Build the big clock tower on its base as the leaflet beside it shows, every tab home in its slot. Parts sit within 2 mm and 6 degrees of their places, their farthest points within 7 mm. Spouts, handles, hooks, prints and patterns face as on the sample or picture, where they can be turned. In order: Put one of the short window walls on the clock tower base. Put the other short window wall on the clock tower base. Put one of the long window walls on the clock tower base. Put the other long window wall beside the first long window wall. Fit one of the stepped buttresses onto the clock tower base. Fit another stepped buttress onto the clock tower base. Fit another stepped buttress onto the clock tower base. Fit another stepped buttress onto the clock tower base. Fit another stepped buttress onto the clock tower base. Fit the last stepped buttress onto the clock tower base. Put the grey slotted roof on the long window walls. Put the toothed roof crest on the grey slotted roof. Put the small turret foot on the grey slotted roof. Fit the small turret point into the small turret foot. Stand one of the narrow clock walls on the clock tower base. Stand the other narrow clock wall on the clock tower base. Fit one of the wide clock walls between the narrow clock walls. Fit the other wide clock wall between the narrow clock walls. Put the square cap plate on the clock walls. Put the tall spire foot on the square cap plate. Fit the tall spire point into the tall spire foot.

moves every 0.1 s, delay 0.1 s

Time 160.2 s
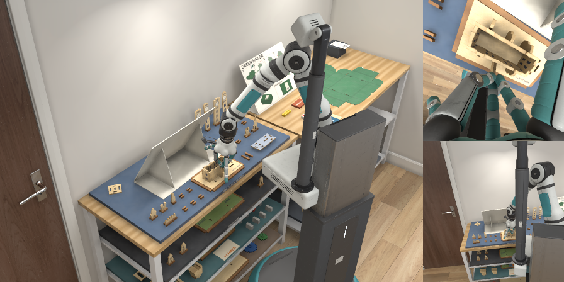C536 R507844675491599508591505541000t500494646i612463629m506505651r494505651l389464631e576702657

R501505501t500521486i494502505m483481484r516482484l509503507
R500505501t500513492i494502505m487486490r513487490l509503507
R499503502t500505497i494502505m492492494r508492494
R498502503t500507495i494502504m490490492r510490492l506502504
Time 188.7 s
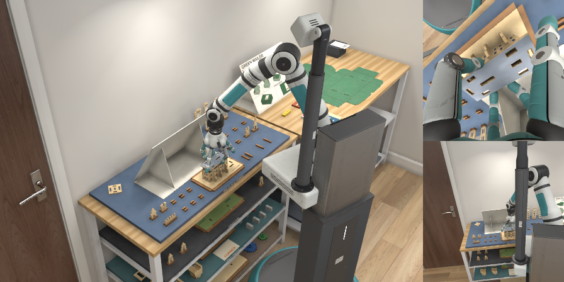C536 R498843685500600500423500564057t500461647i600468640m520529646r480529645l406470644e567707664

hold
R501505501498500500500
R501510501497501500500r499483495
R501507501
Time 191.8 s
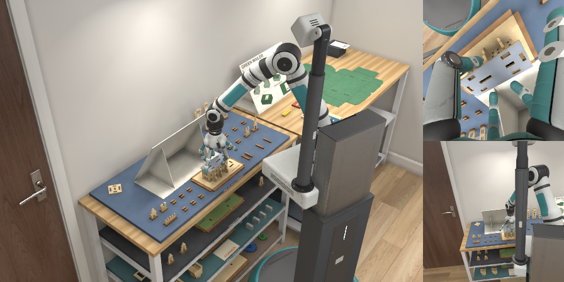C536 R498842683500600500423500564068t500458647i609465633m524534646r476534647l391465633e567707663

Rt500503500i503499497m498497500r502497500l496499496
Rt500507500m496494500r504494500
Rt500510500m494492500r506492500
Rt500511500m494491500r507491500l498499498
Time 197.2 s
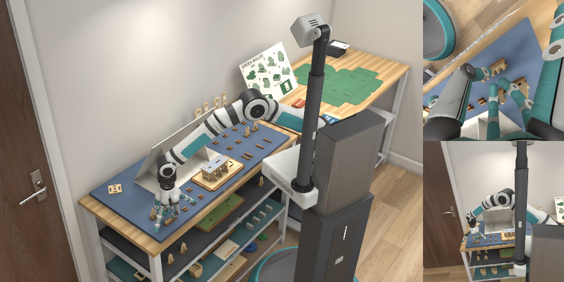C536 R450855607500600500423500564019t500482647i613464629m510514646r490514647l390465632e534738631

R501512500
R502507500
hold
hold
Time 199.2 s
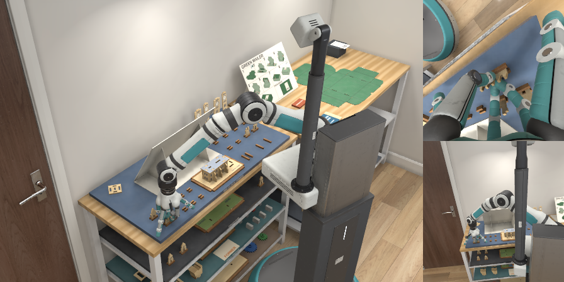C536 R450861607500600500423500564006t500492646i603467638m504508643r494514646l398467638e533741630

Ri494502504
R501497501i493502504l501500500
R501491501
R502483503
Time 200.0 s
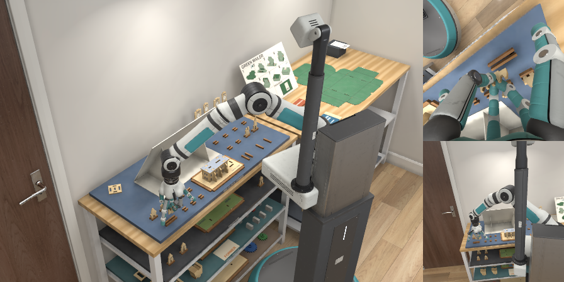C536 R455851615499600500423500564003t500494645i591470644m504509643r494510645l405469643e537733634

R529485543
R530486544
R530487544
R530488544
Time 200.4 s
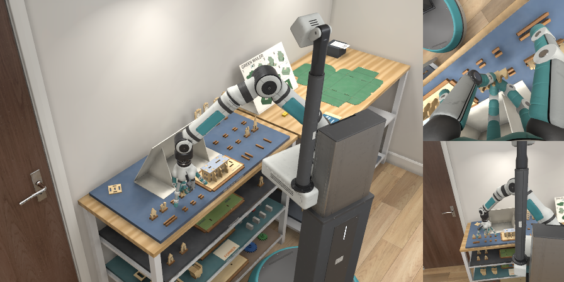C536 R467844634499600500423500564003t500494645i589471645m504509643r494510645l405469643e547720643

R529489544
R529489544
R530489544
R530490544
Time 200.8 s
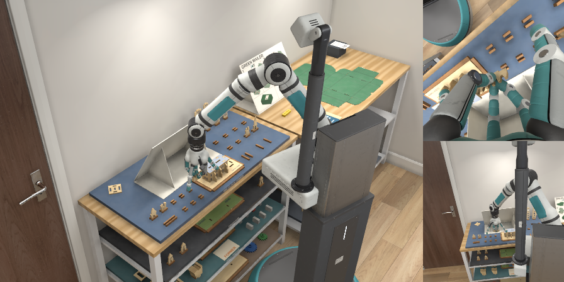C536 R480840654499600499423500564002t500494645i589471645m504509643r494510645l405469643e557712652

R530491545m487480482r516478479
R530492545
R530495544
R528498542
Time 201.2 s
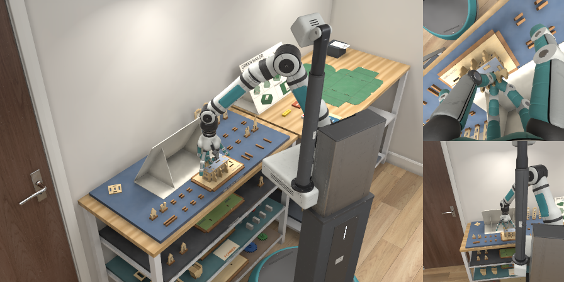C536 R493836674499600499423500564003t500494645i589471645m504509643r494510645l405469643e567706658

R521505532
R514510519
R507507508
R503502502
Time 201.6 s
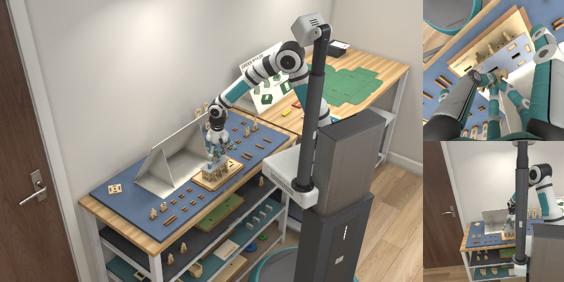C536 R501839686500600500423500564003t500494645i589471645m505509643r494510645l405469643e571705663

hold
hold
hold
R501500499502501502500
R502501498503501504500
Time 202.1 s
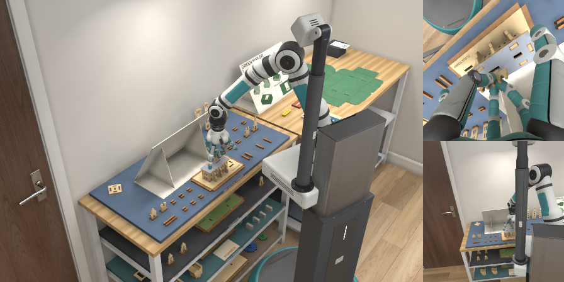C536 R501840687499600500423499564003t500494645i589471645m505509643r494510645l405469643e570705663

R502504497503500504500
R502506498502500503500
R502504499501500502500
R501501500t501528476m486480482r515478480
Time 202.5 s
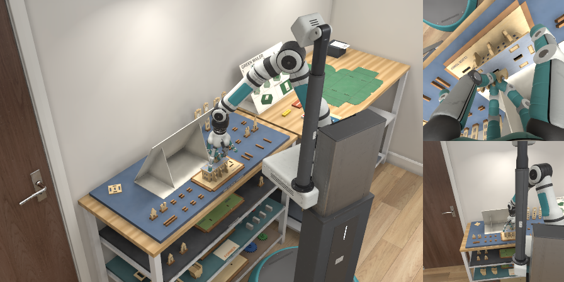C536 R501842686494600504424493565003t500494645i589471645m505509643r494510645l405469643e571705662

hold
hold
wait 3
R502503500
R502506500
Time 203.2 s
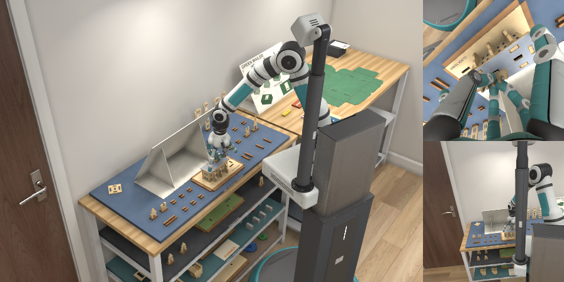C536 R501842686494600504424493565003t500494645i589471645m504509643r494510645l405469643e571705662

R501504500
hold
hold
R501505500
R502508500
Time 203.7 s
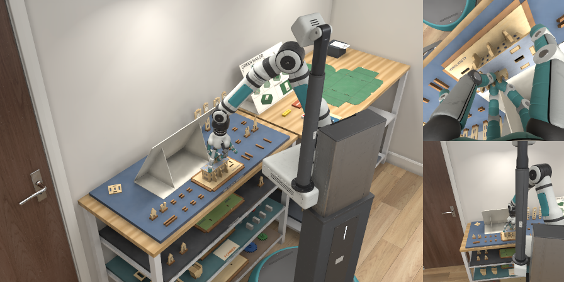C536 R501843686494600504424492565002t500494645i589471645m504509643r494510645l405469643e570705663

R502507500
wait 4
R501502500
R501500500t501522483m489485487r512483485l496499497
Rt500508495m496494496r504494496l499500499
Rt500499500m500500501r500501500l499500500
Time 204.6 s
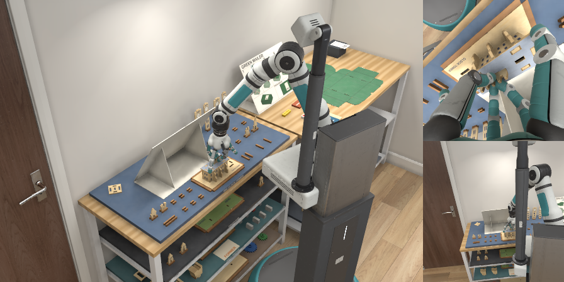C536 R501844686494600504424492565003t500494645i589471645m504509643r494510645l406469644e570706663

Rm500501500
Rt500500499m501501500r500500499
Rt500500499r501500499
Rt500499499i504499498m501501500r501499499l496499498
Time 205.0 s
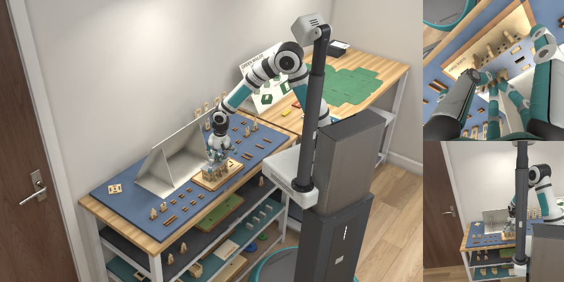C536 R501844686494600504424493565008t500491645i589471645m505511643r492512646l405469643e569706663

Rt500498500l497499498
R502499500m501500500
Rm500499500
Rt500497500i510497494m501500501r500499500l491497493
R501498500t500495501m502502502r499501501
R501494499t500495501m503503502r499502501
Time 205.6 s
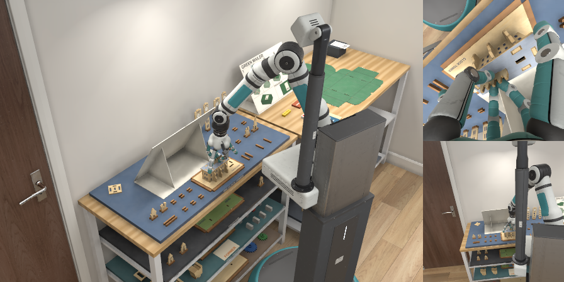C536 R501845686494600504424493565010t500489645i595469642m507512644r492512646l403469642e569706663

R501488499m502502501r499502500l495498496
R502482500t500498500i506498496r499502500
R500478499t500498500i507497495r499501500l490497492
R491480490i508497494m501500501l491497493
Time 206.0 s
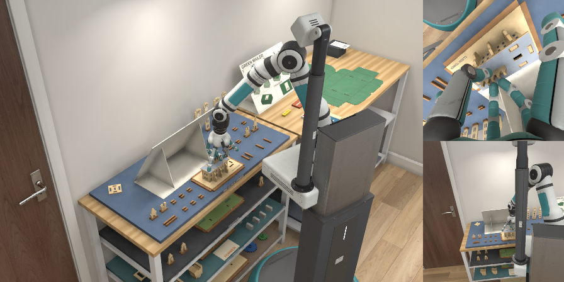C536 R501840686494600504424493565017t500484646i603466637m509514646r491514646l400468640e573704662

R481485479500500499500i505498495l493498494
R472493471i503499497
R468499466499500499500i502500498r499501500l495498495
R467502465i502499498l494498495
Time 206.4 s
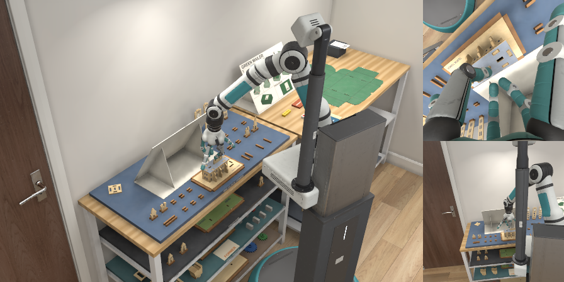C536 R493834678495600505424493565019t500482646i610464632m510514647r490514646l393465634e572704659

R467504465499500500500
R467505465499500500500i504499496
R467506465499500499500
R467507465
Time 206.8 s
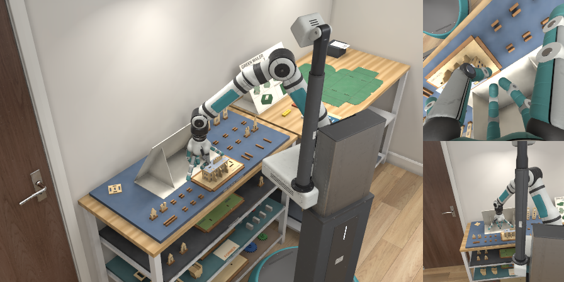C536 R478836662496600503424495565020t500482646i610464632m510514647r490515646l387463629e560710654

R467508465499499500500
R468507466498499500500
R468508466
R468509466499500500500
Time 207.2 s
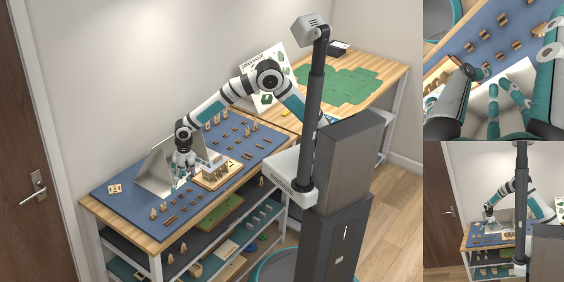C536 R463839646498600502424497564020t500482646i610464632m510514647r490515646l387463629e548718649

R468511466499500499500
R469513467
R471515470499500500500
R480516478
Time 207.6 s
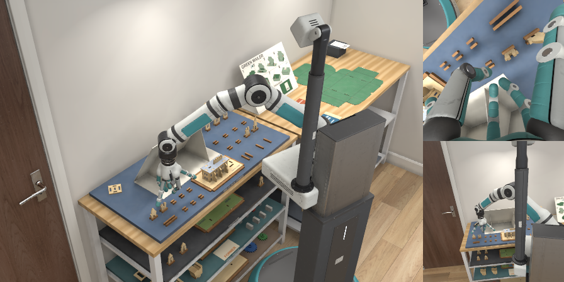C536 R448845631500600501424499565020t500482646i610464632m510514647r490515646l387463629e537731642

R490515488
R496508495
R500502499
hold
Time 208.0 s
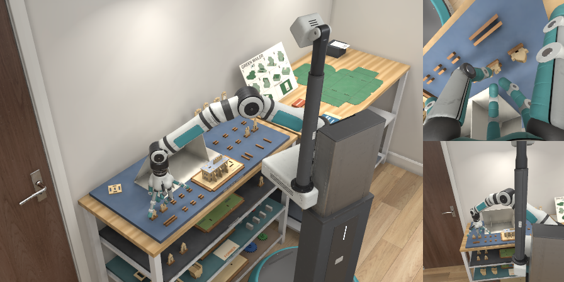C536 R442851624500600501424500565020t500482646i610464632m510514647r490515646l387463629e531740639

hold
hold
R501508500
R501517500
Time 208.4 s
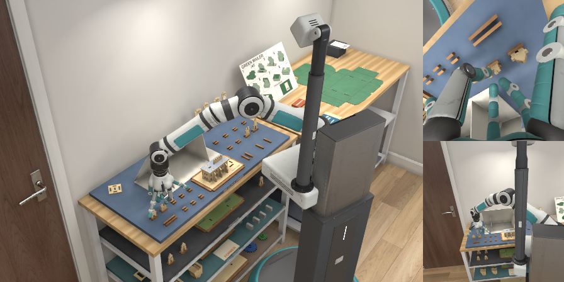C536 R442851624500600500424500565020t500482646i610464632m510514647r490515646l387463629e531740639

R501521501
R501518501
R501510500
hold
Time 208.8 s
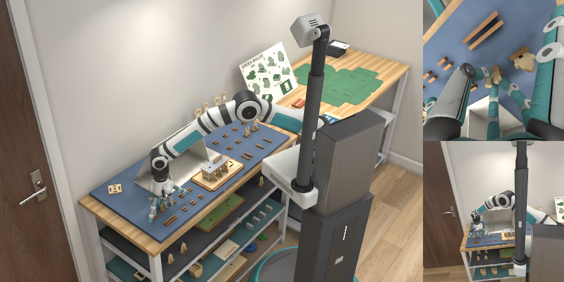C536 R442860624500600500424500565020t500482646i610464632m510514647r490515646l387463629e529744639

hold
R502499500t500501500i503499497m499498500r500499500
Rt500504500m497496500r502496500
Rm497496500
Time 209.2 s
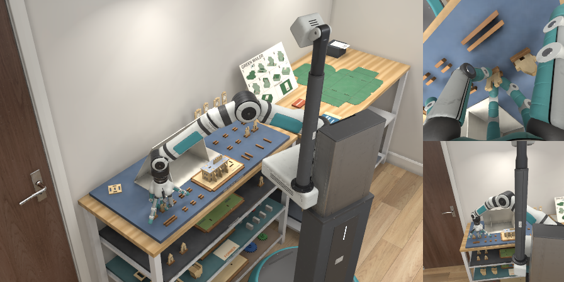C536 R442860624500600500424500565019t500483646i610464632m510514647r489515646l387463629e529745638

Rt500504500m497496499r503496500
Rt500504500m500500499r503496500
Rt500504500r503496500
Rt500504500r503496500
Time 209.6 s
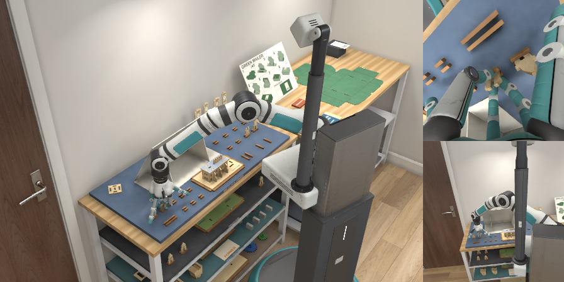C536 R442860624500600500424499565010t500488646i610464632m508512647r493510647l387463629e529745639

Rt500504500
Rt500506496i502499498m497495497r504495496l501500501
Rt500518486i499500500m489485489r511485487l503501503
Rt500528476i497501503m484478481r516477478l506502505
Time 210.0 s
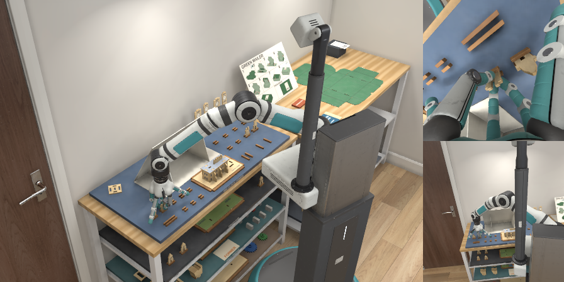C536 R442860624500600501424500565006t500491646i610464632m508510645r494509647l387463629e529745638

Rt500529475i494502505m484478480r517475476l507502506
Rt500528476i495502504m485479481l506502505
Ri495502504l506502505
Ri495502504l506502505
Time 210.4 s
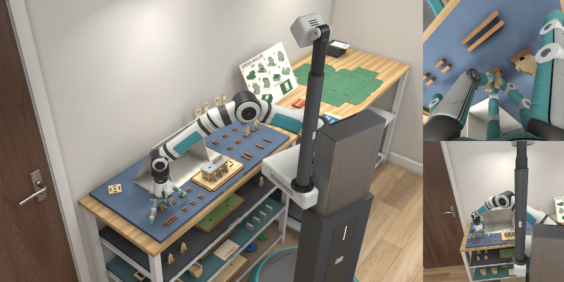C536 R442860624500600500424500565002t500493644i604466637m506508644r495508646l395466636e529745638

Rt500527477l506502504
Rl503501502
R501498500
R501491500l503501502
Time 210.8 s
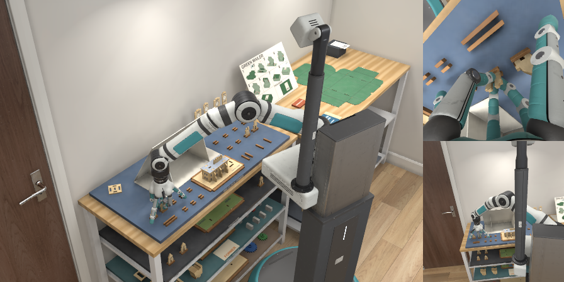C536 R442860624500600500424500565002t500493644i600468640m506508644r495508646l401468640e529745638

R502483501
R509478508
R518476517
R525476524
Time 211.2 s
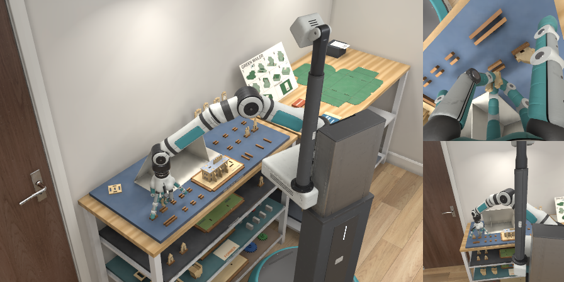C536 R444853627500600500424499565002t500493644i599468640m506508644r495508646l403469642e531740639

R531479529
R533483532
R533485533
R534486533
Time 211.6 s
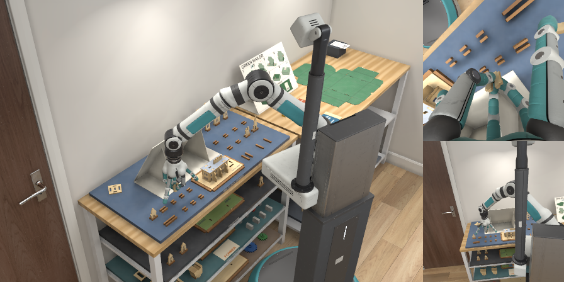C536 R457845640499600500424499565002t500493644i599468640m506508644r495508646l403469642e541726646

R534486533500500499500
R534487533m484480481r516475476
R534488534
R534489534
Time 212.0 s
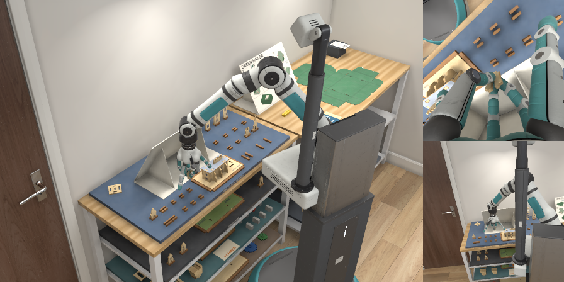C536 R472839655500600500424500564002t500493644i599468640m506508644r495508646l403469642e552715652

R535490533
R534493533
R532497531
R523504522
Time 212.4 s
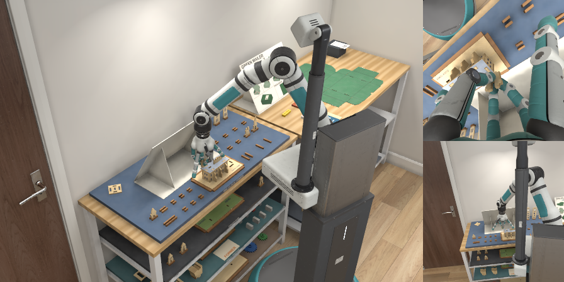C536 R486836670500600500424500564002t500493644i599468640m506508644r495508646l403469642e563708658

R514509513
R507507505
R503502501
R501499500t500527478m485479481r515474476
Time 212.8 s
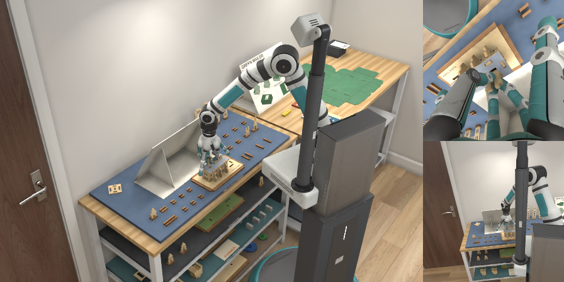C536 R492839675500600500424500564002t500493644i599468640m506508644r495508646l403469642e565707660

hold
hold
R501505500502498501500
R502509500504496501500
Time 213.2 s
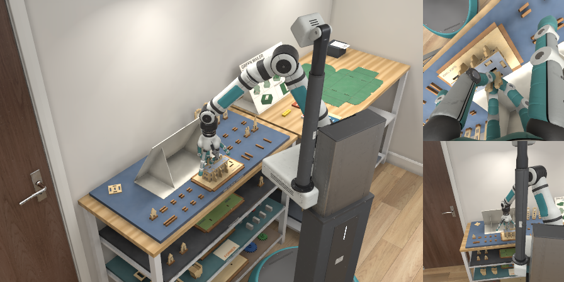C536 R491839676500600501423500564002t500492644i599468640m506508644r494507646l403469642e565707660

R502506500503497500500
hold
hold
hold
hold
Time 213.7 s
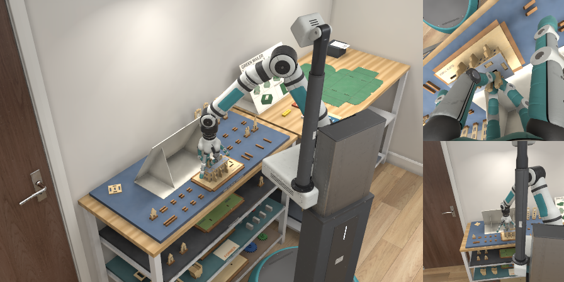C536 R492842676500600504421497561002t500492644i599468640m506508644r494507646l403469642e564708660

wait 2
R501503499500499500500
R501506499
hold
Rt499526478r515474476
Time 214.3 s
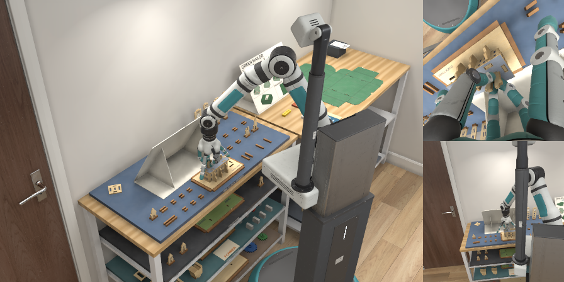C536 R491843675500600504421497561002t500492644i599468640m506508644r494507646l403469642e563709660

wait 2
R501504500
R502507500
hold
Rt499526479
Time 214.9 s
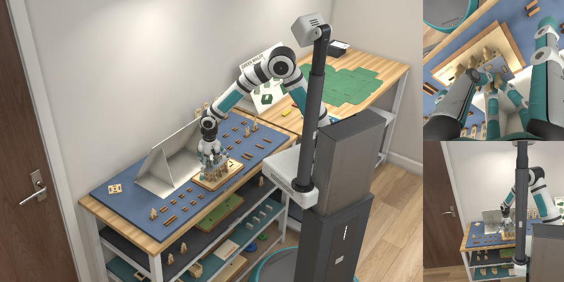C536 R491844675499600504421497561002t500492644i599468640m505508644r494507645l403469642e562709660

hold
Rt499526479r515474476
Rt499526479
Rt499526479
Rt499526479
Rt499526479
Rt499526479m486480482
R502502500t499526479
R502500500t499520485m489484487r512479483
Rt500507496m496494496r504492495
Rt500499500m500501500r500501500
hold
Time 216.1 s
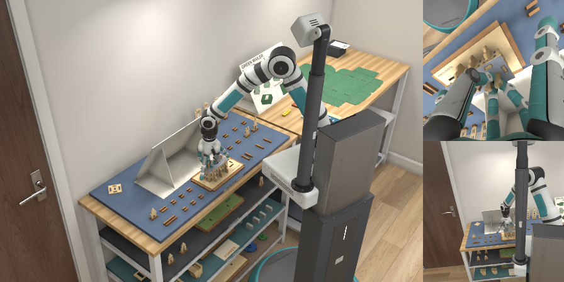C536 R491844675500600504421497561003t500491645i599468640m506508644r494507646l403469642e563709660

Rt500500499m500500499r500500499
Rt500500499r500500499
hold
Rm499498499
R501499500m498497500
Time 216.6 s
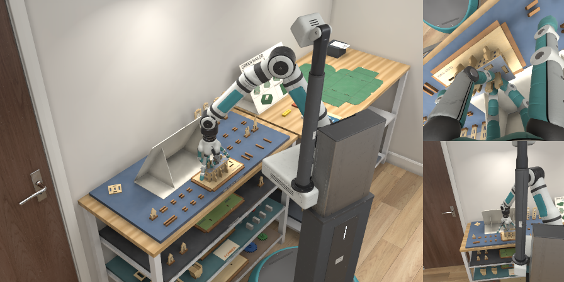C536 R492844676500600504421497561007t500489644i599468640m506510645r492509646l403469642e562709660

hold
Rm498497499
R501498500t500499500r500500499
R501492500t500498500m500500498r499502500
R502484499t500498500
R502475499
R500471498t500499500i501500499m501500499l499500499
